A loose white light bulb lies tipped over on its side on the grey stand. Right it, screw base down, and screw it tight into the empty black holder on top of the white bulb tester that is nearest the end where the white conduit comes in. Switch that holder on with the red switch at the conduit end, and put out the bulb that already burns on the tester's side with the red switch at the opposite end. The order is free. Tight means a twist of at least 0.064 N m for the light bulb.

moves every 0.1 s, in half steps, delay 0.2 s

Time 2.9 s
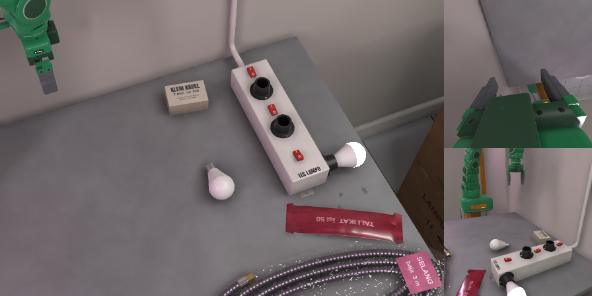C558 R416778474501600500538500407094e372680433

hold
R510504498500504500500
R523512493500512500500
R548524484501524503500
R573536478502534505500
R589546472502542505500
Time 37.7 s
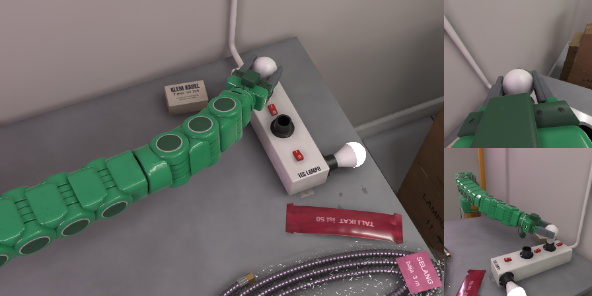C558 R537813510550520584586499449058e449793414

R502498495501536503500
R502500495501538503500
R502500495501538503500
R501500494501538503500
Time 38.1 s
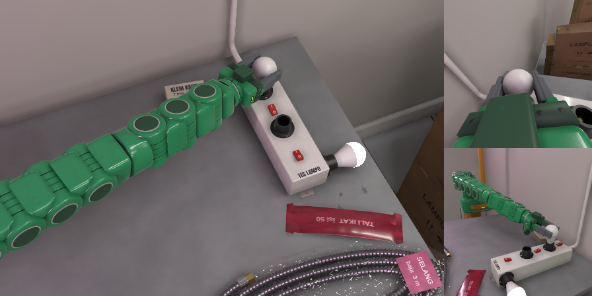C558 R538813509570520568570499428058e441787419

R501500494502538501500
R501502494502538501500e471482570
R501502494504538502500e474486574
R501502494503538503500e477490577
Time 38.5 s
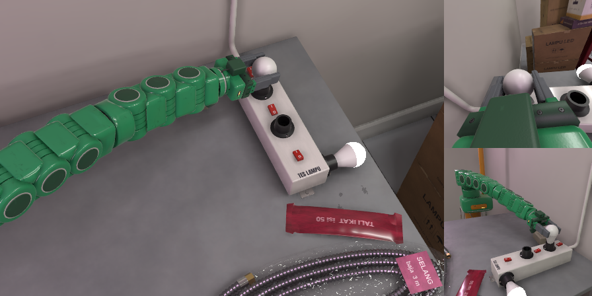C558 R539813508587520545546499411058e434780433

R501502494503536503500e479498576
R501502494504536502500
R501502494504534502500
R500502496504532502514
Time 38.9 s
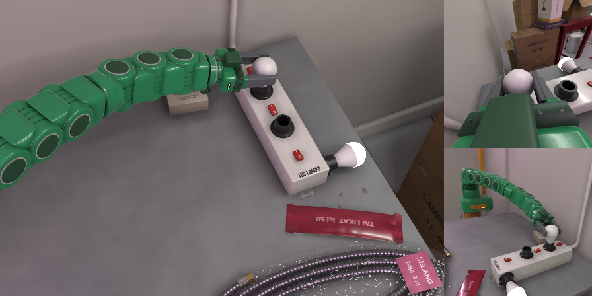C558 R539813507596520519519499402058e428778450

R500502496502522501500
R499500497502510501500
hold
hold
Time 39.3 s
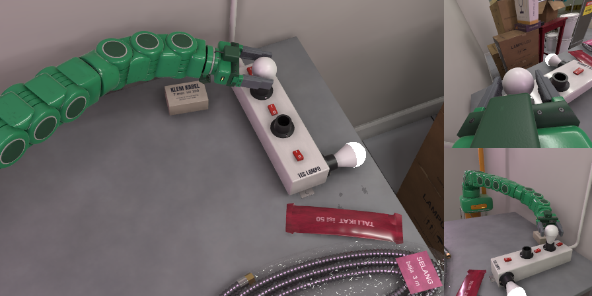C558 R539813506598521497497500400072e424784463

R499498502501492498500
R500498504501480498500
R501498503500470500500
R501496503499466502500
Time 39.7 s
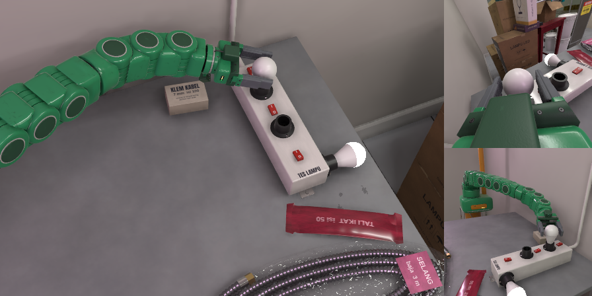C558 R539813506598521498498500400072e425783463

R501498503501462503500
R500500504502460501500
R498500504500460500500
R498498505499460502500
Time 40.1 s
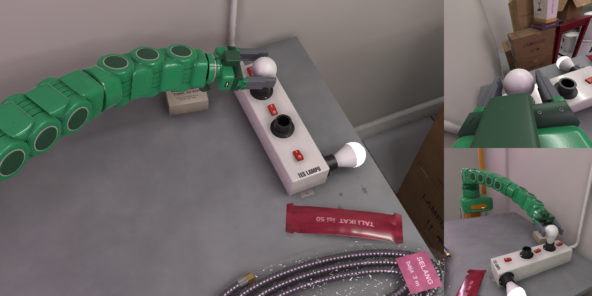C558 R539813507596520521521500402072e428777449

R498500504499458502500
R499498502502458501500
R498496504503458499500
R499496502501458498500
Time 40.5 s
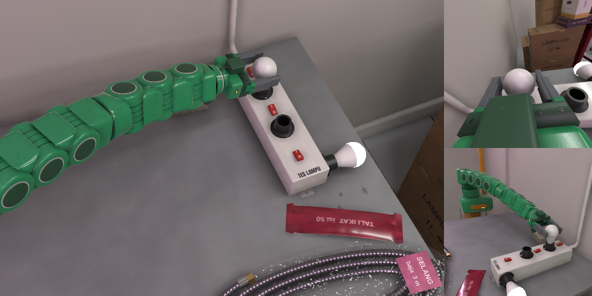C558 R539813508586521546548500412072e434779432

R497496503501456498500
R497498501503456499500
R497500501503458499500
R497500501501462498500
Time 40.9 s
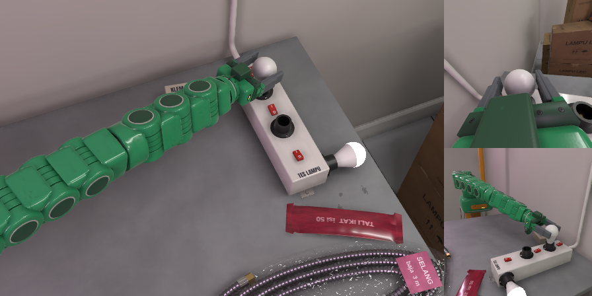C558 R538813509569521569571500430072e441787419

R498500499501466498500e538538488
R498500499501472498500e532526497
R497498501501484498500e517516501
hold
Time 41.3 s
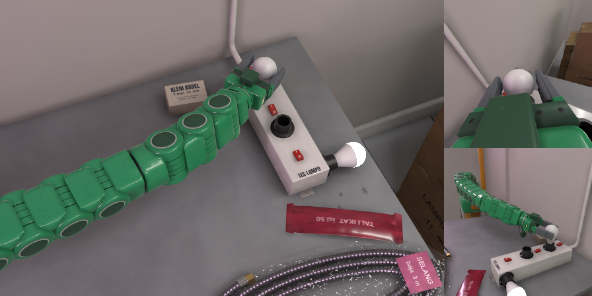C558 R537813510548521585587500451072e450795413

R500498500500498500500
R500500500502498501483
hold
R501500498500500500500
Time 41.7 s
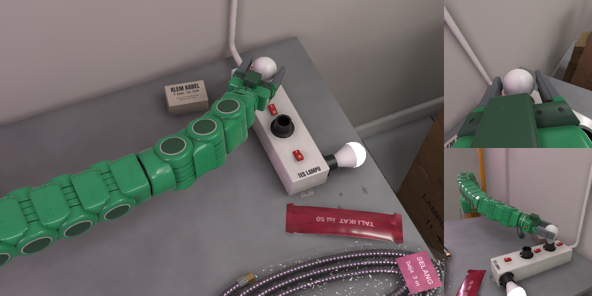C558 R537813510542521589591500458072e452797414

hold
R500498500500504500500
R503498499500516500496e486470498
R503498497500526500500e474456499
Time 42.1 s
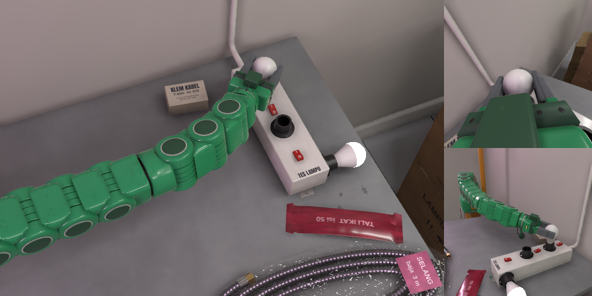C558 R537813510541520589591500458059e452797414

R503498497500530500500
R502498495499534502500
R502500495501538503500
R502500495502538501500
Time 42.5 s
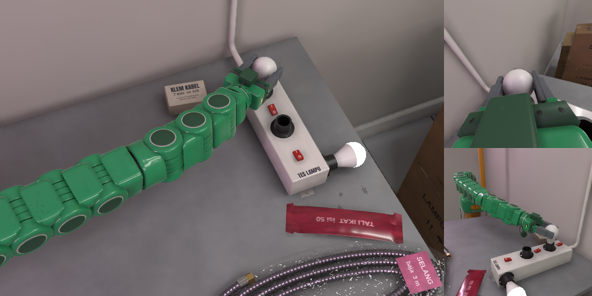C558 R538813510556520580582499443059e447791415

R502500495501536503500
R502500495501538503500
R501500494502538501500
R501502494504538502500
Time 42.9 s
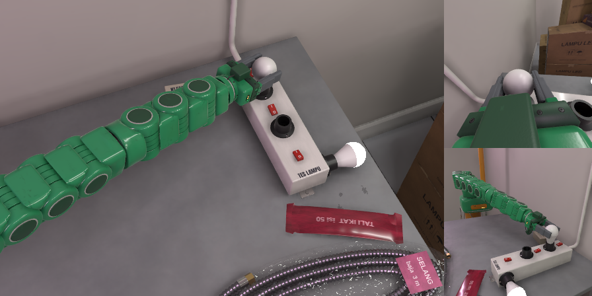C558 R539813509576520561563499422058e439785423

R501502494503538503500
R501502494503538503500
R501502494504538502500
R501502494502538501500
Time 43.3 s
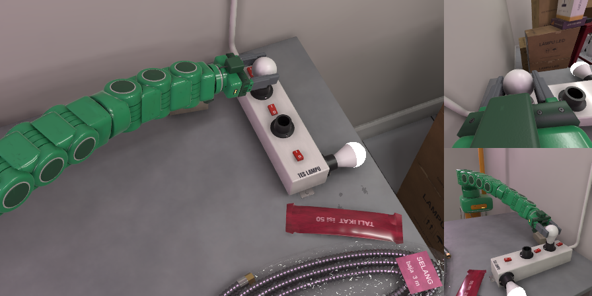C558 R539813507591520537538499407058e432779438

R501502494502536501500e482518571
R501502494504532502500
R500502496502530501514
R500502496502520501500
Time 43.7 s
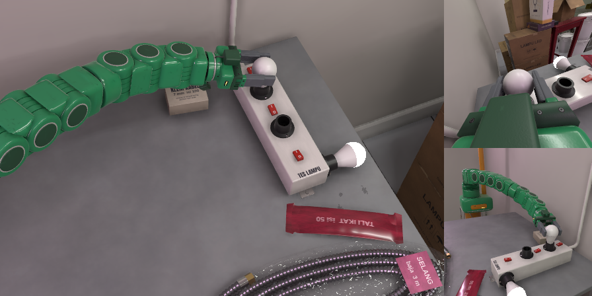C558 R539813506597520510511499401058e427779455

hold
hold
hold
hold
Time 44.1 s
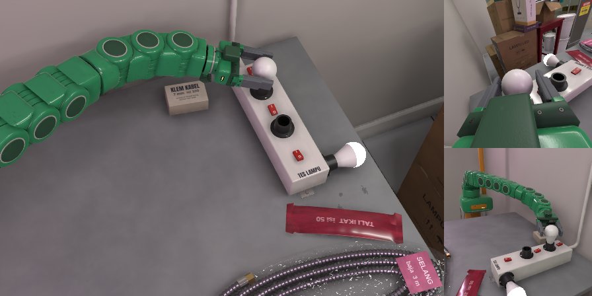C558 R539813505598521496496500400072e424784464

R500500504500486500500
R499498506500472500500
R500496504500464500500
R500498504502462501500
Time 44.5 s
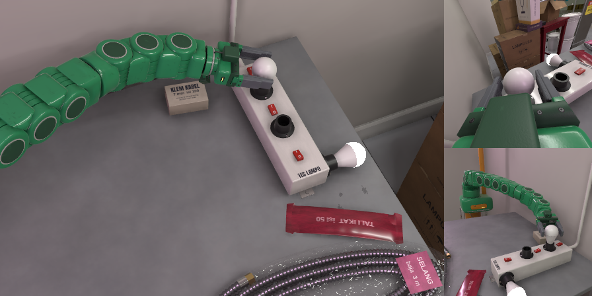C558 R539814506598520503503500400072e425783462

R500498504502460501500e525492413
R498500504499460502500e527504409
R498500504499458502500
R498498504500458500500
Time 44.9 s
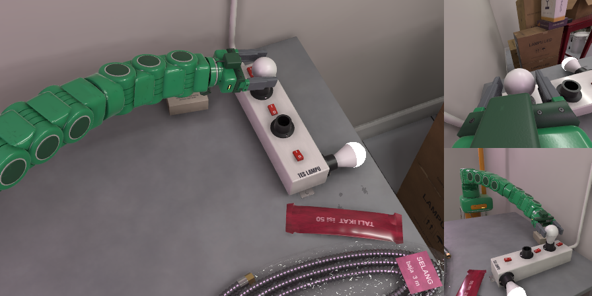C558 R539813508594520529529500404072e429778446

R498496504502458501500
R498496504502458501500
R499496502501458498500
R497496501501458498500
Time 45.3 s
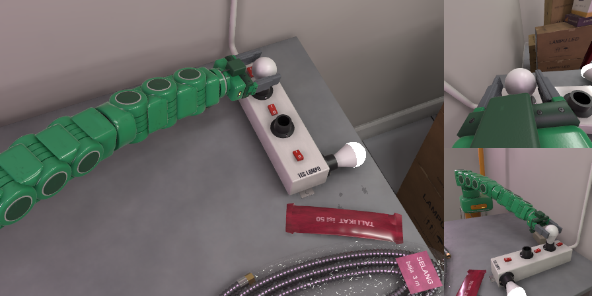C558 R538813509582521554555501416072e435781429

R497496501501458498500
R497500501503458499500
R497496503503460499500
R498502499500462500500e540538483
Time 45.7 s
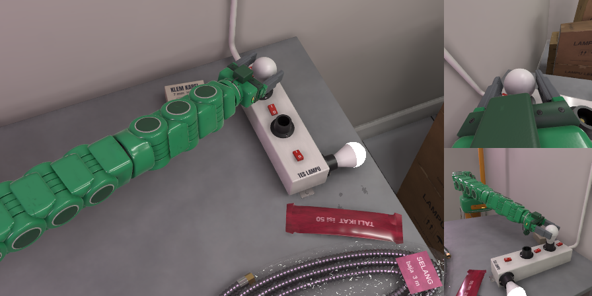C558 R537813510563521575577500436072e443788417

R498500499501470498500e533532495
R498500499501484498500e516522498
hold
hold
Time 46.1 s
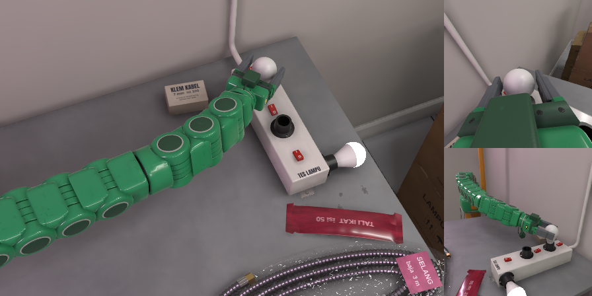C558 R537814510544521587589500455072e451795413

R500498500500500500483
hold
hold
hold
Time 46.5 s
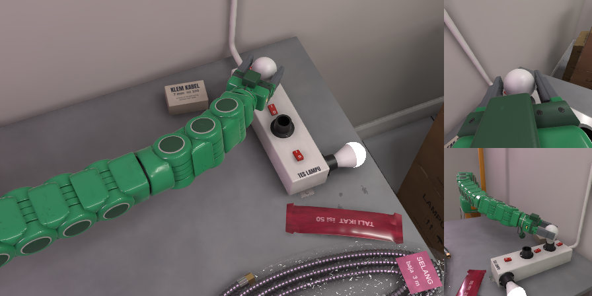C558 R537813510543521588590500456068e451796414

R499496502502506501500
R502496501502520501496e479472502
R503498499500530500500
R503498499500534500500
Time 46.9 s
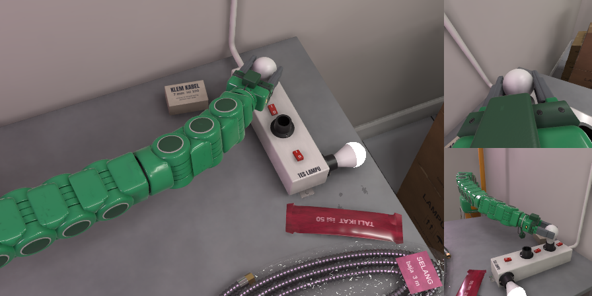C558 R537813510547520586588500452059e451796413

R501498498500536500500
R501498498499538502500
R502498496501536503500
R501498498502536501500
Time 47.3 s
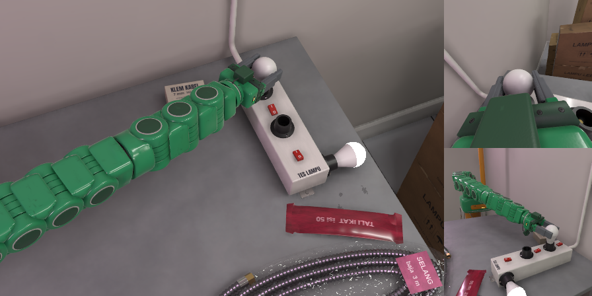C558 R538813509568521570572499430059e443789417

R499500497502538501500
R500500496502538501500
R499500497501536503500e470476572
R500502496501536503500e472482577
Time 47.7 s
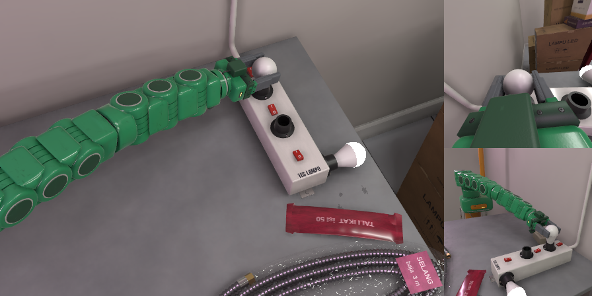C558 R539813508585520548549499413059e435782429

R500502496502538501500e473490580
R499502497502538501500e475500581
R499502497504536502500
R499502497504534502500
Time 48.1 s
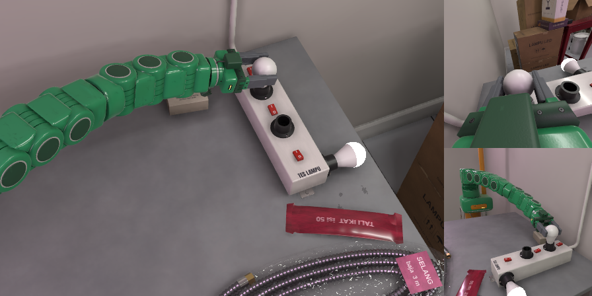C558 R539813507595520522523499403059e429778445

R499502497502532501514
R498502499502522501500
R498502499502510501500
hold
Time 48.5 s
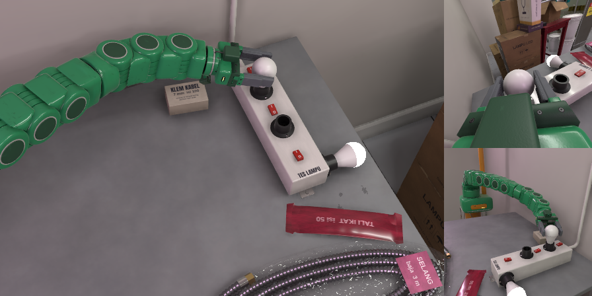C558 R539813506598521499499499400071e425782461

hold
R499500502502492501500
R498498504500478500500
R501496503500470500500
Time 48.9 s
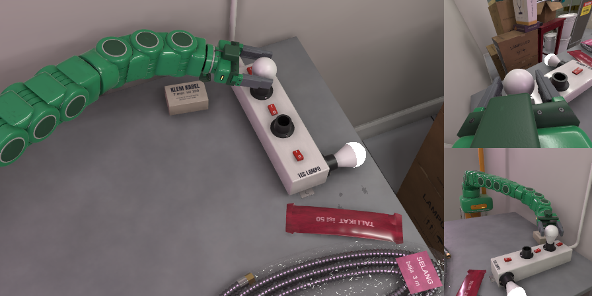C558 R539813506598521497497500400073e424784464

R501498503500466500500
R500500504502464501500
R498502504501462503500
R499502502499460502500
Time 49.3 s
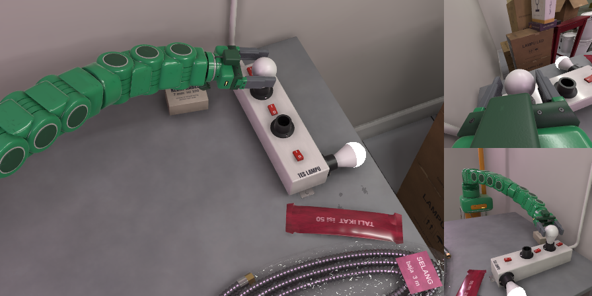C558 R539813507596520518519500402073e427778453

R498500504500460500500
R498500504500460500500
R497500503502458501500
R497498503502458501500
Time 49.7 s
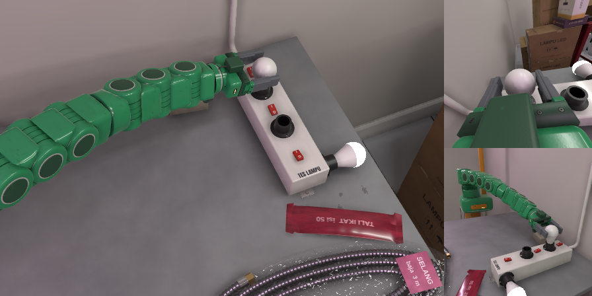C558 R539813508588521543544500410073e432778437

R500496500500458500500
R498496504501458498500
R498498499503458499500
R496502500501458498500
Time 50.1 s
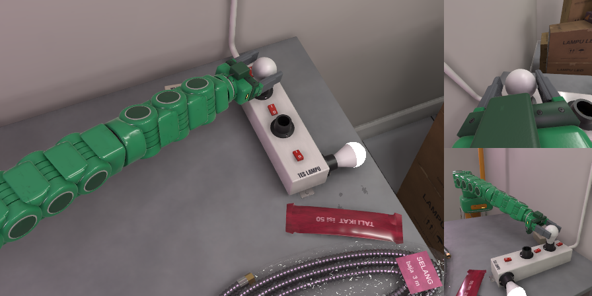C558 R538813510571521567568500427073e439784422

R497500501501460498500e541542477
R497502501503464499500e540538489
R498498499503474499500e528530497
Re512518499
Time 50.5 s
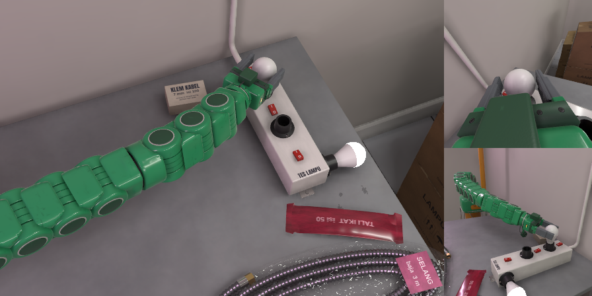C558 R537813510550521584586500449073e448793414

R500498500
R499498502500500500483
hold
hold
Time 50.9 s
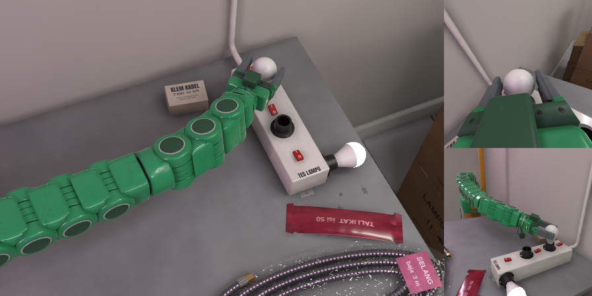C558 R537813510543520588590500456071e451796414

R497500501
hold
R500498500500510500496
R502498501500524500500
R503498499500532500500
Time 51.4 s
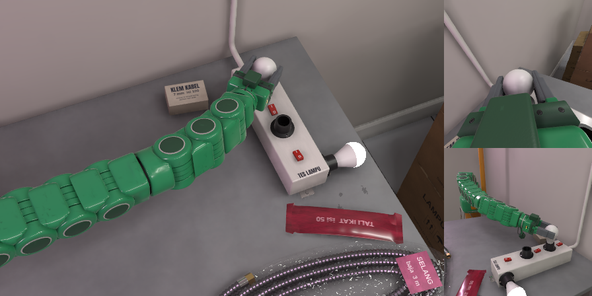C558 R537813510543521588590500456058e451796414

R501498498500534500500
R501498498499538502500
R500498496499542502504
R500500496500542500500
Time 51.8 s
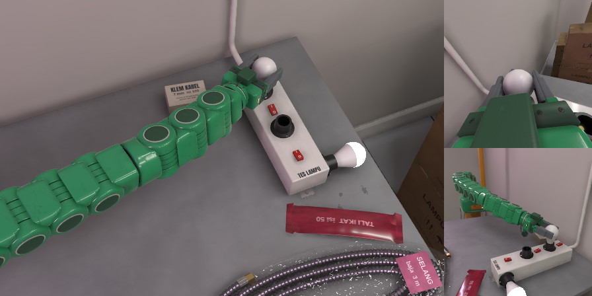C558 R538813509561520577579500438059e445791416

R500498496502542501500
R498500495501540503500e463464569
R498500495499542502500e463468578
R498500495500544500500e464468587
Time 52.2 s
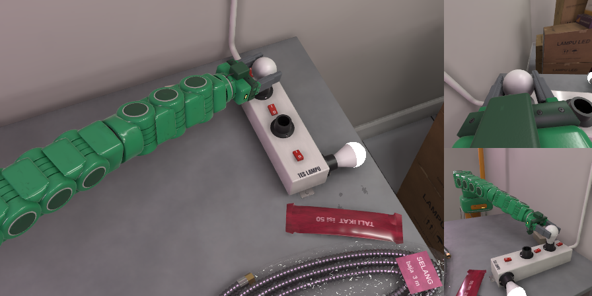C558 R539813509580520557558500419059e437784425

R498498495500544500500e466474592
R498498495502542501500
R495498496502542501500
R495498496500542500500
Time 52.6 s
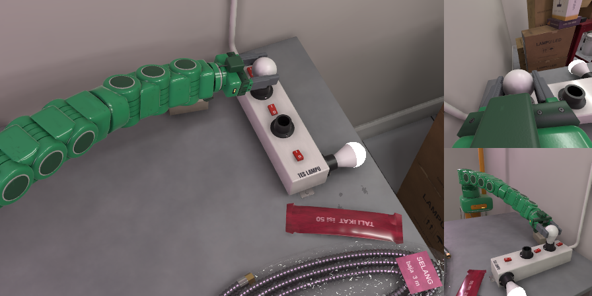C558 R540813507592520532533500406059e431779441

R495498496500540500500
R495498498500534500513
R494498499500524500500
R494500499
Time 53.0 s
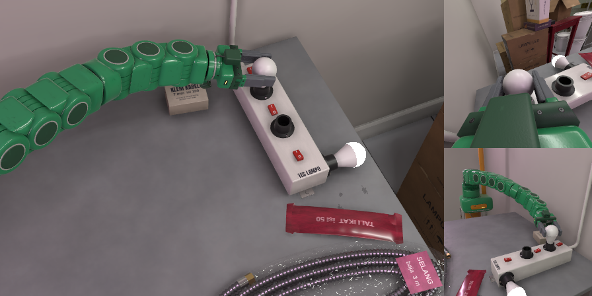C558 R540813506598520507507500400059e426780458

hold
hold
hold
hold
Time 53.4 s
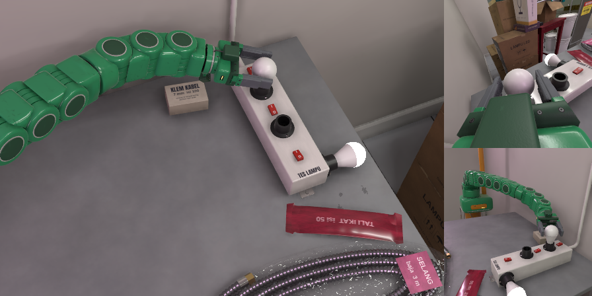C558 R539813506598521497497500400072e424783464

R487498499
R473494501
R456488505499498502500
R446490504500498504460e469444495
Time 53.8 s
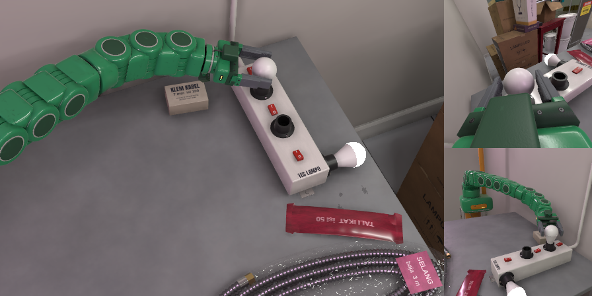C558 R538813506598520497496500400072e424783464

R452498509500494511460e473442497
R464506517496486518460e480438500
R475514526496480524460
R482524531496476529463
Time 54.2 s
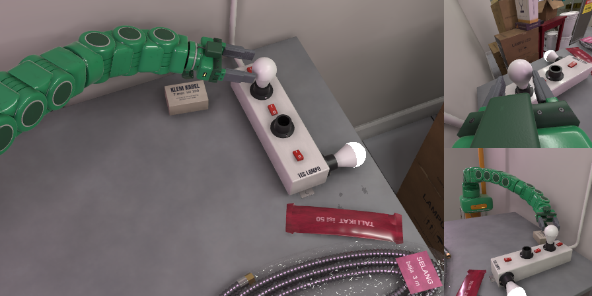C558 R528812508597523500500500400052e418772463

R485522535497476531500
R485524533497476531500
R495526531498480525500
R510526526499484517500
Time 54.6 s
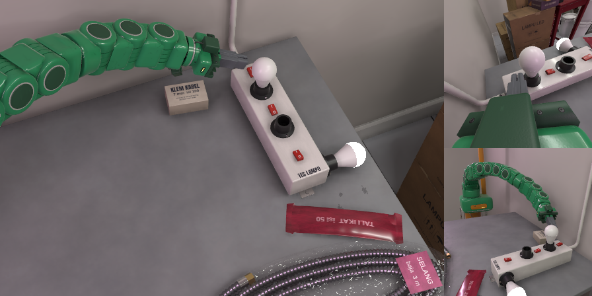C558 R524816514590541514516498401000e418760464

R525528522
R536528518499496502500
R531526514
R525518509
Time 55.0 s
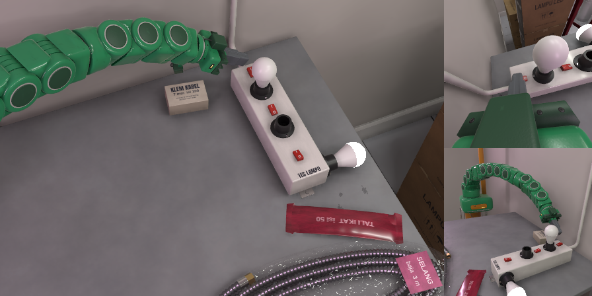C558 R526822520582553523527500404000e422763465

R514516502
R504520500
R500518500
R500516500
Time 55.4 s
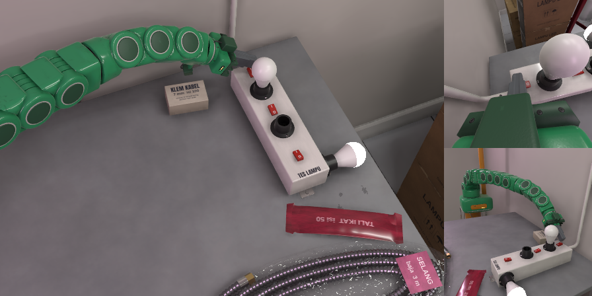C558 R531826523581554523528500404000e425774465

hold
R502506496
hold
hold
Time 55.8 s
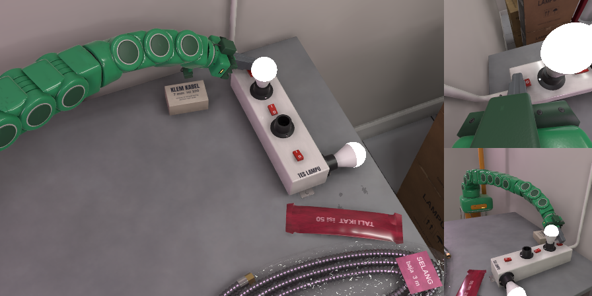C558 R530829523581553524529500404000e425776465

R498498495
R493488490
R479480484e493446486
R465474476e486428478
R459470464e482420472
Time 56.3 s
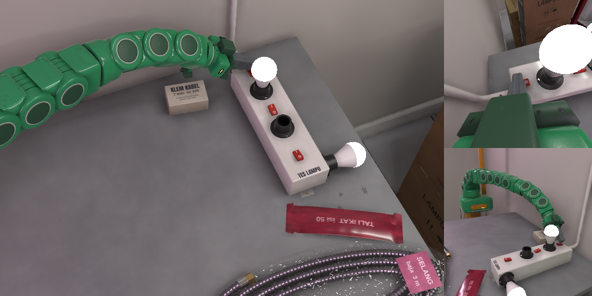C558 R530828522582553524528500404000e425773465

R456480452501498503500
R464482438
R491486417498496504500
R518488405498492504500
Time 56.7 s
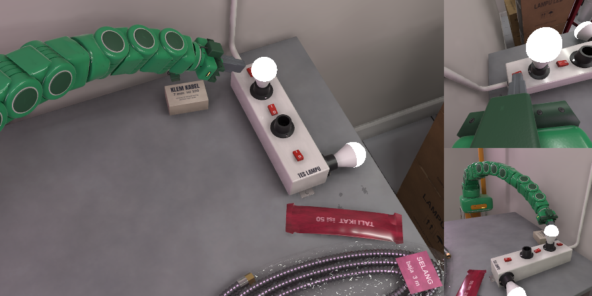C558 R522823515582552525529500404000e421758459

R537486396501490503500
R547490394501488503500
R559496397499492502500
R562496414499494502500
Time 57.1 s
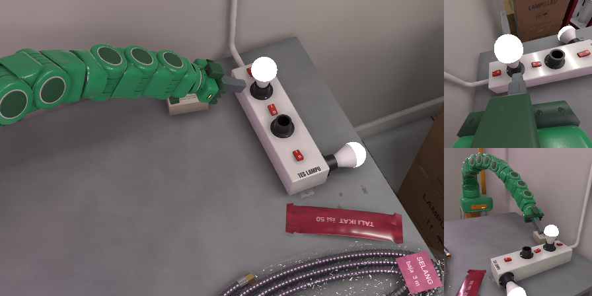C558 R524820496580553528534500406000e423749445

R548496440
R531498465
R523498477
R524500480
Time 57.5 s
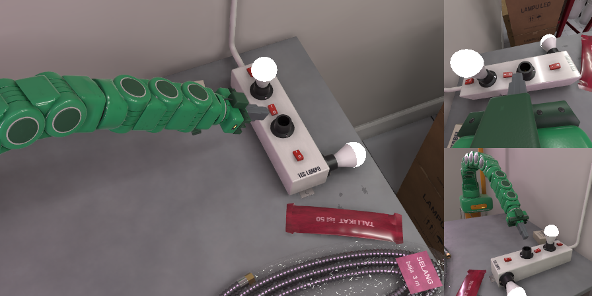C558 R536820478578554532538500407000e433748430

R525500478
R525498478
R523498477
R519500482500500500500
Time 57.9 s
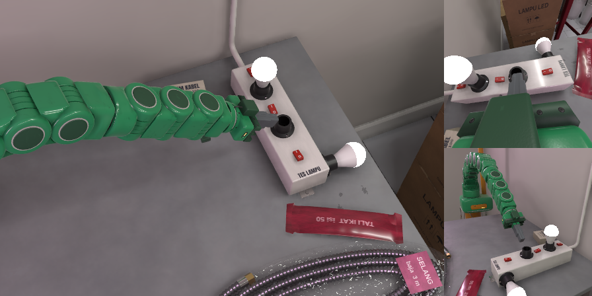C558 R541820473578554532538500408000e437748427

R515500487
R513500490
R516498489e510510483
R516498489499500502500e511512481
